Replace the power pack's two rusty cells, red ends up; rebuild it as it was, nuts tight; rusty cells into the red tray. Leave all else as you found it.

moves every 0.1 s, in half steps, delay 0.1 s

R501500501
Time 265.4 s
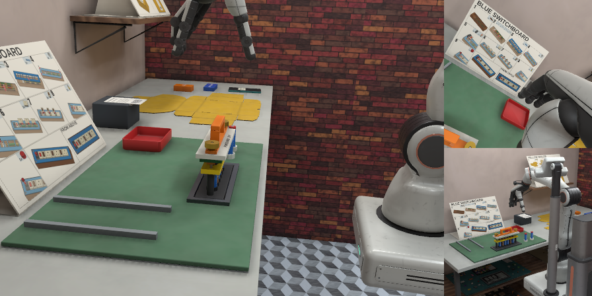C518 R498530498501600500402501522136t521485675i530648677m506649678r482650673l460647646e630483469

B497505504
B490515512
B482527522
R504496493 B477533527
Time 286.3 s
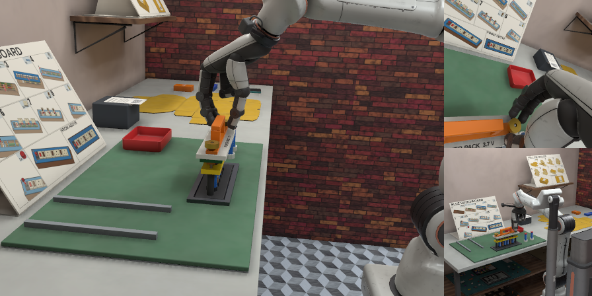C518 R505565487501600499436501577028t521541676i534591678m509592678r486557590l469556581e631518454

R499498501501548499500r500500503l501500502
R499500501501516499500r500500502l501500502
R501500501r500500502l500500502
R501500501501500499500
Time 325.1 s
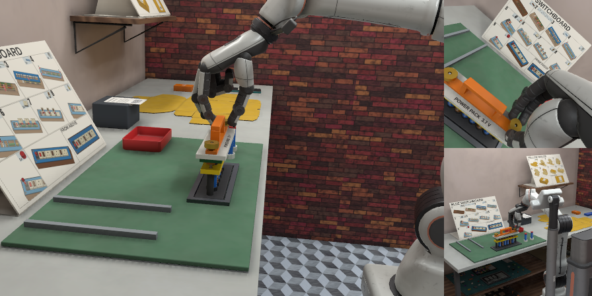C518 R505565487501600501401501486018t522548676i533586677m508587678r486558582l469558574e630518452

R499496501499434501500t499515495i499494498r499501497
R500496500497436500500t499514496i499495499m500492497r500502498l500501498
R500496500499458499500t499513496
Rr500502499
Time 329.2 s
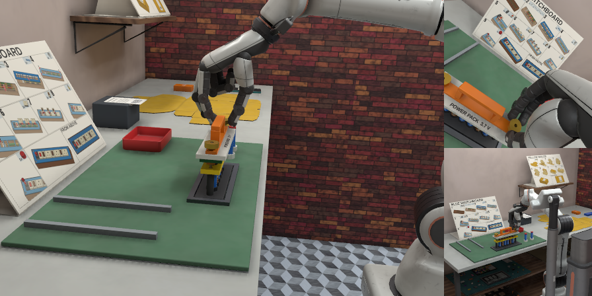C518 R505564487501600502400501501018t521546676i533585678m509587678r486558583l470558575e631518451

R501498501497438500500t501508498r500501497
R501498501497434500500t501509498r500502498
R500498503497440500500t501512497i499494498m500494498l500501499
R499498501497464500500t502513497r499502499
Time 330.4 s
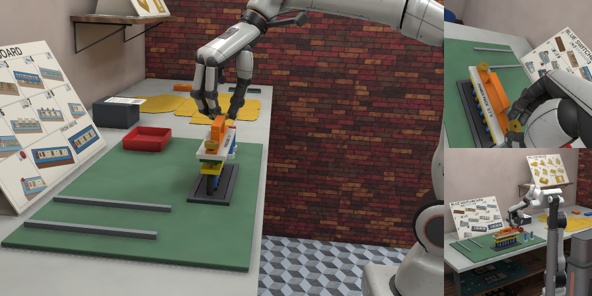C518 R505560487500600501412501453019t522545677i533585678m509586678r485561580l469559573e619518457

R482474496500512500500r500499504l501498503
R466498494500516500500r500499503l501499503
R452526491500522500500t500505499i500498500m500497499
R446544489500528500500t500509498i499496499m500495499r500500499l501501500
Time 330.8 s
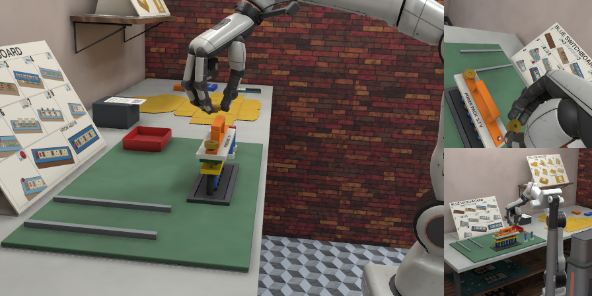C518 R497559486501600500407501464020t522545676i534585678m509587678r486559584l469557577e616518458

R443552489500532503500t501511497i499495498m500494498r500501497l500501498
R443550489500534503500t500510497m500495498r500501496l500501497
R443550489500534503500t500508498i500496499m500496498r500501497l500501497
R442556487500534503500t500507498i500497499r500501498
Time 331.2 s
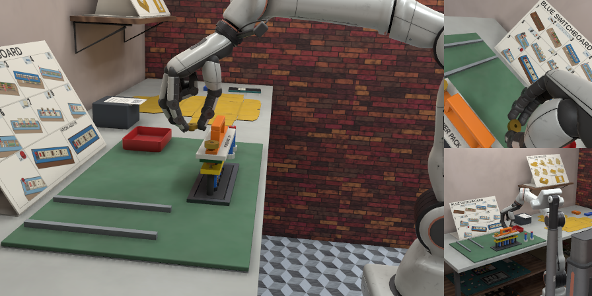C518 R485570483502600500401502489018t522546676i534584678m509587678r486560581l469559574e613518459

R448564490503534503500t501508498i499496499m500495498
R459572493503532503500r500501499
R477564494501522504500
R494550497500512503500
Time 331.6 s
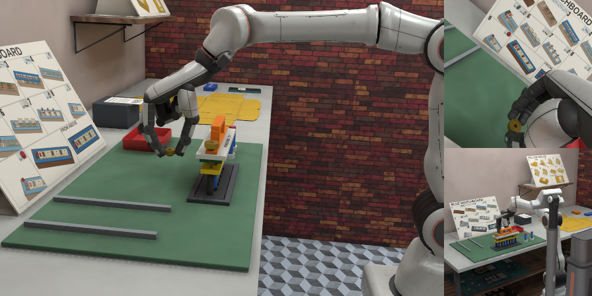C518 R475584482502600500401502510018t522546676i533584678m509587678r486561580l469559573e609519458

R500536500
R501522501
R503508500501500501500
hold
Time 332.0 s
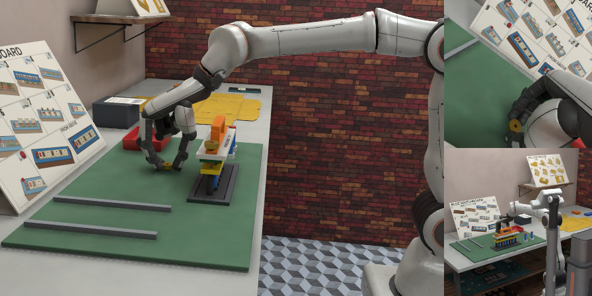C518 R475590482501600500401501513018t522546676i533584678m509587678r486561580l469559573e609519458

hold
Ri500497499
Rt500504499i500498500m500498499
Rt500499500i499500500m500501500
Ri500501500
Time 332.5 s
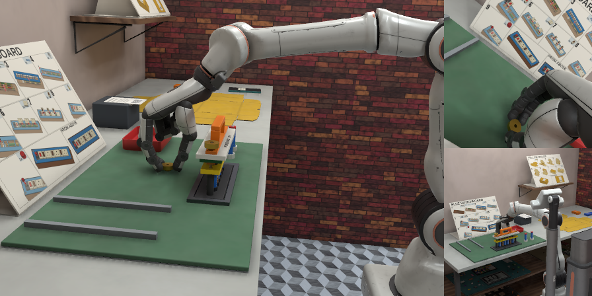C518 R475590482501600500401501513019t522545676i534584678m509587678r486561580l469559573e609519458

Rt500498500i500502500m500502500
Rt500498500i500503500m500502500
Rt500497500i500504500m500503500
Rt500495500i500506500m500504500r500500504l500500503
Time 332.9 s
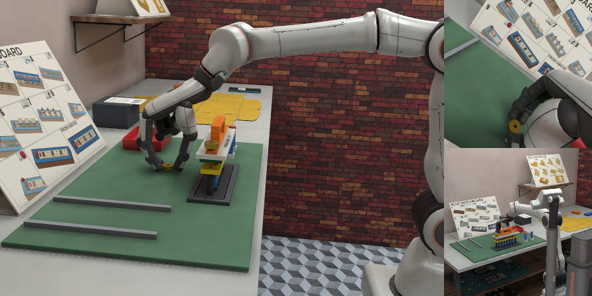C518 R475590482501600500401501513024t522543676i533587678m509589678r486561580l469559573e609519458

Rt500496500i500505500r500499506l500499505
Rt500499500m500502500r500498505l501498505
Rr500497508l501497507
R501488501i500501500l501498506
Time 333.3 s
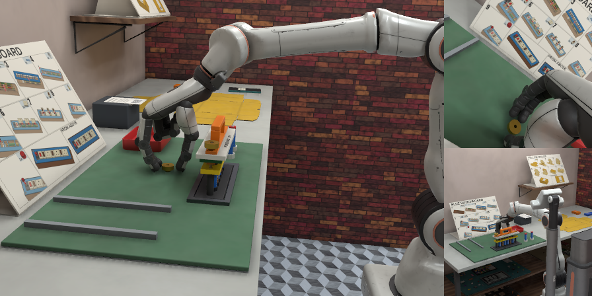C518 R475590482501600500401501513032t521539676i534593678m509593678r486559587l469557579e609519458

R501474501r500499506l501498504
R503454500500504500500l501500502
R503440497500508500500r500500502l501500502
R504422496500512500500
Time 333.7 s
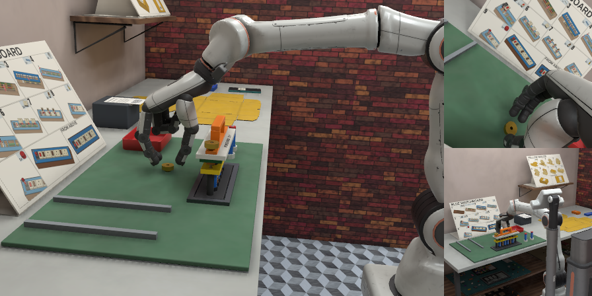C518 R475581481501600500401501516032t522540676i534593678m509593678r486558593l470556584e610519458

R507406493500516500500
R511398486500520500500
R517402477500522500500
R523418469500522500500
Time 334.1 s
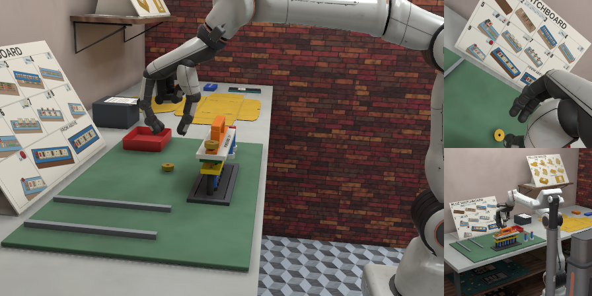C518 R477561478500600500405500530032t522540676i534594678m509593678r486558594l470555585e611518457

R528432463501522499500
R535450453500520497500
R540468444499518499500
R548484432500520497500
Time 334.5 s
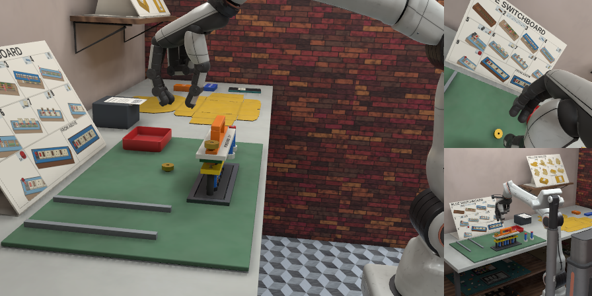C518 R484549468500600500411500545032t522540676i534594678m509593678r486558594l470555585e615518455

R555498422500522497500
R558508420500520497500
R555516422500518497500
R543526441500514497500
